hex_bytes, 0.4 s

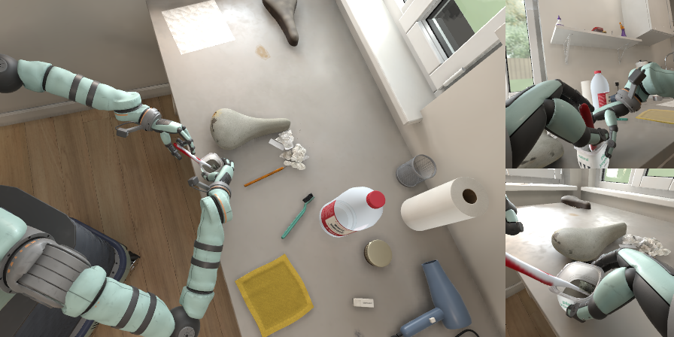R 23 931 336, -42 77 48, 75 0 66, 54, tips 13 7 105, 17 73 105, 3 74 106. L -56 848 344, 50 52 -69, -80 59 -14, 20, tips 13 -17 105, 13 -62 106, 5 -36 61. Camera 975, 14 93 34, 99 -15 0

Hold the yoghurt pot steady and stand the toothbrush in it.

8008008008008008008427F47FF801800800800800800800800800800800800800BD1800800800800800800800800800
